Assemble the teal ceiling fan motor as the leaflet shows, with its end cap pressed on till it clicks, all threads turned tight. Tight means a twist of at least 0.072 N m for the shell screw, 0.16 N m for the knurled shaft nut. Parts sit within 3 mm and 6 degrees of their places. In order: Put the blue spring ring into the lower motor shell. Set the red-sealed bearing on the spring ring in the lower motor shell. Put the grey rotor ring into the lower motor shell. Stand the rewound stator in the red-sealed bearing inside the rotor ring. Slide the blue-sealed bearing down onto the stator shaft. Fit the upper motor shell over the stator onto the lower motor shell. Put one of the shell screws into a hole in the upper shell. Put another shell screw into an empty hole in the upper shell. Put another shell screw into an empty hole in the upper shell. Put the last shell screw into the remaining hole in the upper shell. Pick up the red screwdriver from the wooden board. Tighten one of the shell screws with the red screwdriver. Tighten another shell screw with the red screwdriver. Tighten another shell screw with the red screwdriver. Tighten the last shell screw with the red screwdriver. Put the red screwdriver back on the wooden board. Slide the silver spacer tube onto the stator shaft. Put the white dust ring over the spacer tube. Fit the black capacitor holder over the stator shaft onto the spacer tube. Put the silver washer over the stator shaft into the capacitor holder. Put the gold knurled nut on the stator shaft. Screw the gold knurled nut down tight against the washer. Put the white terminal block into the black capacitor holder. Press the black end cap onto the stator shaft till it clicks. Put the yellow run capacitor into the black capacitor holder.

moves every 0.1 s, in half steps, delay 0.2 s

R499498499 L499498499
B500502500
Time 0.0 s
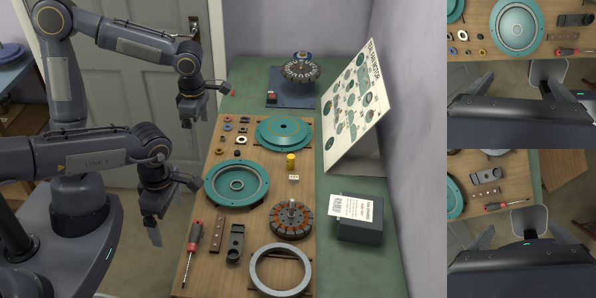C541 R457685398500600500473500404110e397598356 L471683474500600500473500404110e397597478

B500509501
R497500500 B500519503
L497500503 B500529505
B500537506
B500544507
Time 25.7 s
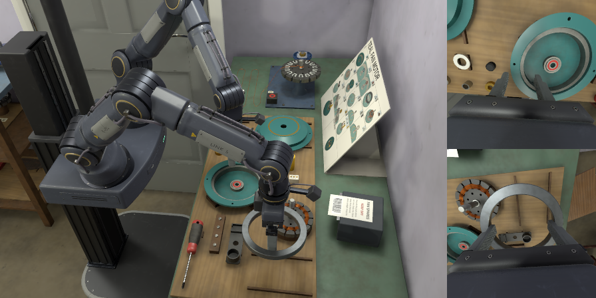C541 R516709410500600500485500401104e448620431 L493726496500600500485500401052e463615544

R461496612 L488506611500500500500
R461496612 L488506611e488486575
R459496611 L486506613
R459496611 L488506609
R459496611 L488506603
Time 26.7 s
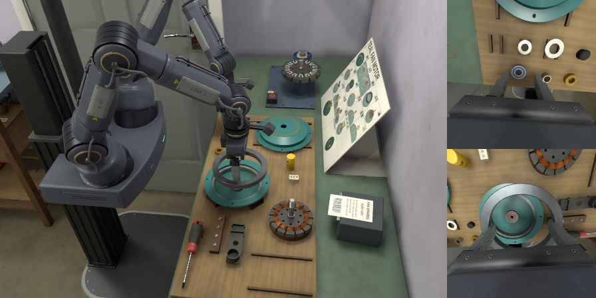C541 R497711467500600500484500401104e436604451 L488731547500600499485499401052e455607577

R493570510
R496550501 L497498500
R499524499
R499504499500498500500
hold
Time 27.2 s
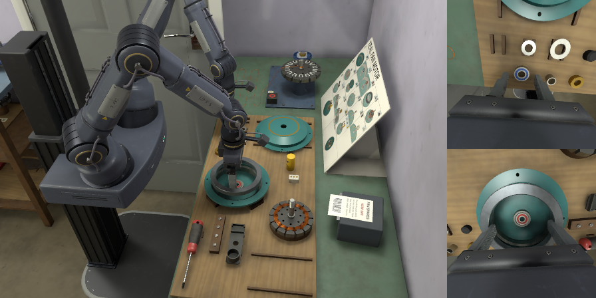C541 R495728474500600500485500401104e445609458 L488733548500600500485500401052e457608576

hold
hold
hold
L497500497
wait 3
R497502500
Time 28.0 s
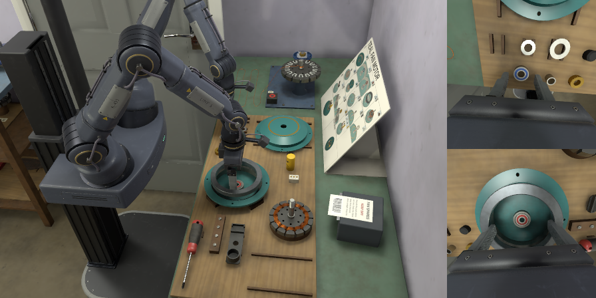C541 R495728474500600500485500401104e446610458 L488733547500600500485500401052e457608576

R499508499 L499498499
R499512499
R499512499
R497512500
R497512500
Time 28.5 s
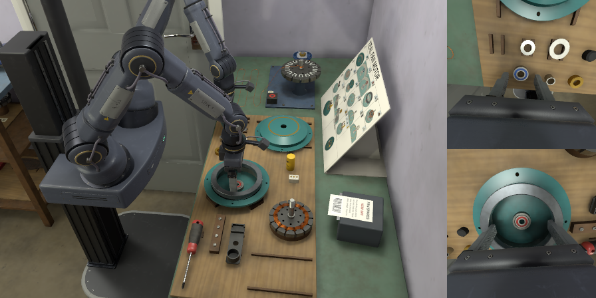C541 R495731474500600500485500401104e447611458 L488733547500600500485500401052e457608576

hold
hold
R499500499500500500490
R499500499500500500490
R499500499500500500490
hold
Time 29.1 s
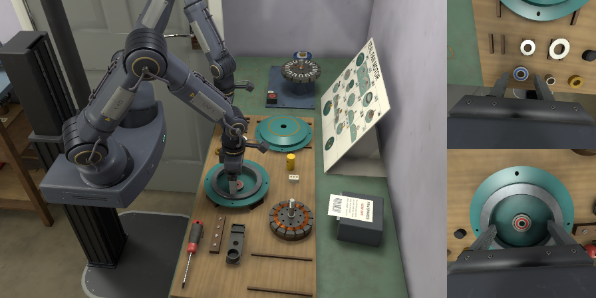C541 R495733474500600500486500401104e449612458 L488733547500600500485500401052e457608576

R497494500
R499470499
R506444494500500500460
R525428477499500499460
R545426454500500500460
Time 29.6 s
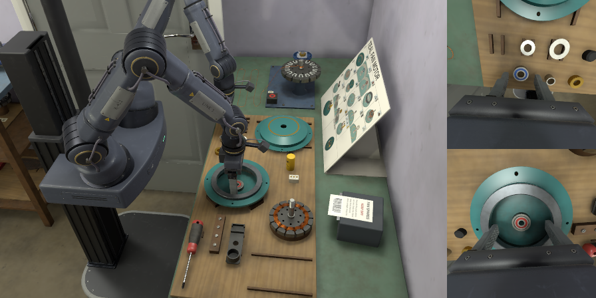C541 R495731473500600500486500401094e448611458 L488733547500600500485500401052e457608576

R561438436500502500500
R571450427500502500460
R575458422500500500471
R575458422
R574460427
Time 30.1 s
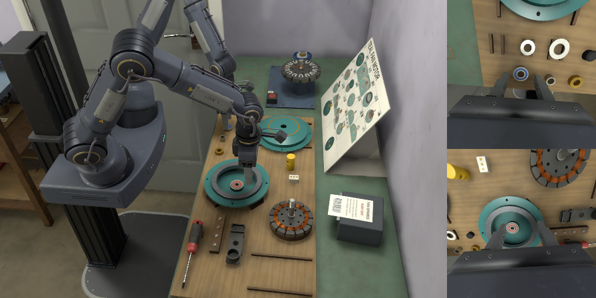C541 R507714461500600500485500401055e444609451 L488733547500600500485500401052e457608576

R574462427499500499500
R569478431
R561498439
R538522461
R513536485
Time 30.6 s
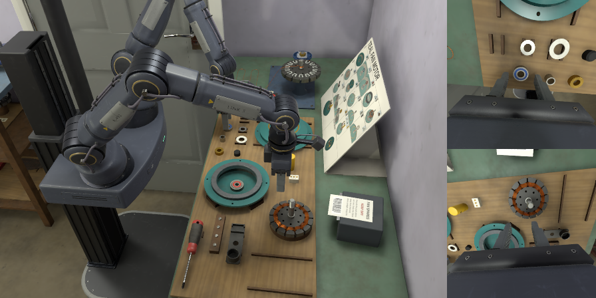C541 R527705442500600500485500401040e453619445 L488733547500600500485500401052e457608576

R500526497
hold
hold
hold
R499518501
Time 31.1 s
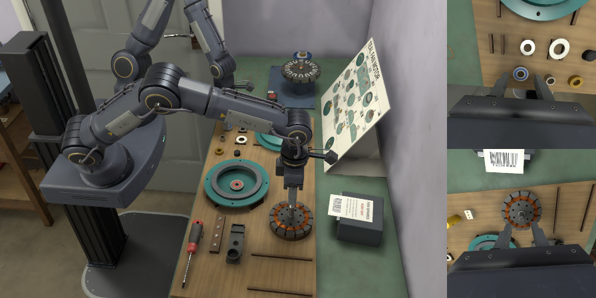C541 R532711436500600500485500401040e458625443 L488733547500600500485500401052e457608576

R499540501
R497558500
R499562499
R499552501
R499536501
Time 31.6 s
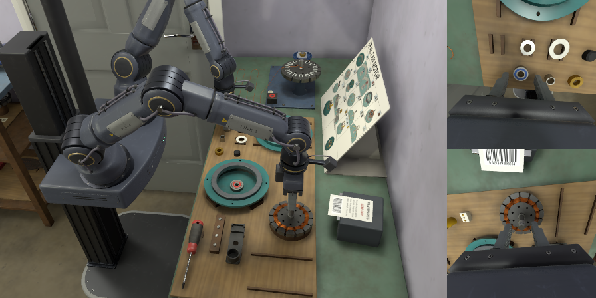C541 R532718436500600500485500401040e460628443 L488733547500600500485500401052e457608576

R497518500
hold
hold
R499498501500500500460
hold
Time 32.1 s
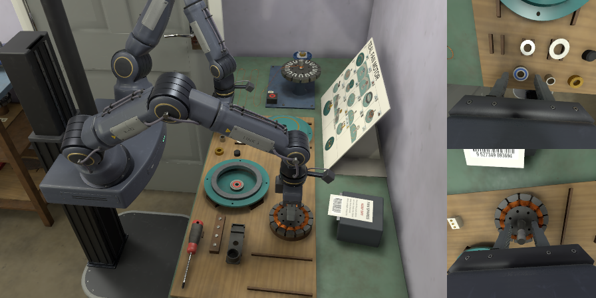C541 R532726436500600500485500401040e462631443 L488733547500600500485500401052e457608576

hold
hold
hold
hold
hold
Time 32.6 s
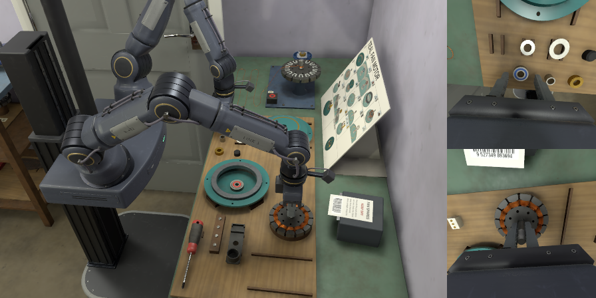C541 R532726436500600500485500401014e463631443 L488733547500600500485500401052e457608576

hold
R496470504
R490444510
R470422532
R444418554499498499500
R428430572499496499500
R423446576500496500500
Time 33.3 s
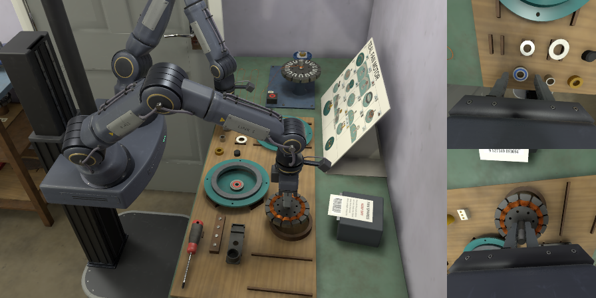C541 R528717441500600500485500401014e459625444 L488733547500600500485500401052e457608576

R420458579501496501500
R420456579500496500500
R419456580501496499500
R420464579501496499500
R432496565500496500500
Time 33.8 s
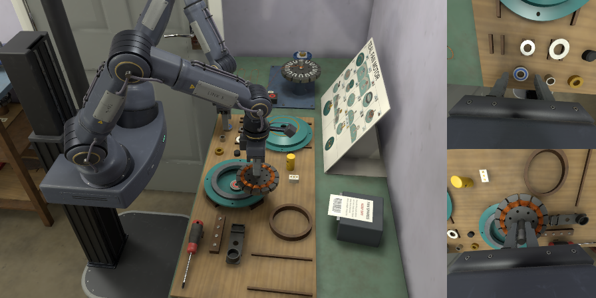C541 R508706460500600499489499401014e443609450 L488733547500600500485500401052e457608576

R448526550
R470544529
R488540511
R497520500
hold
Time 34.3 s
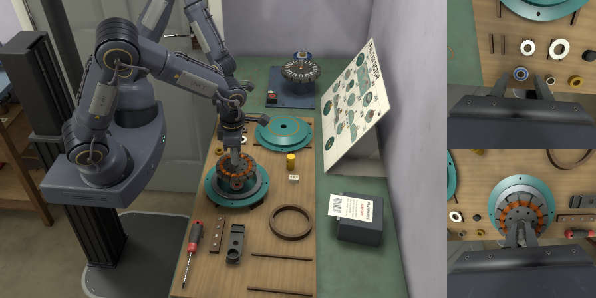C541 R495711474500600500491500400014e436603454 L488733547500600500485500401052e457608576

hold
hold
hold
R499500501 L499512501500502500500
R499508501 L497522503
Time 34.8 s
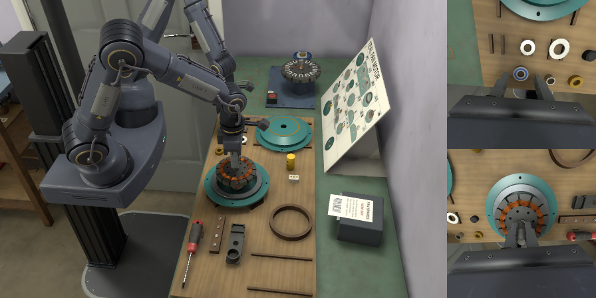C541 R495714474500600500491500400014e438604455 L488733547500600500485500401052e457608576

R499514501 L499524501
R499514499 L497518500500500500460
R497516500 L497512500500500500460
R497516500 L497504500500500500460
R497516500 L497498500500500500460
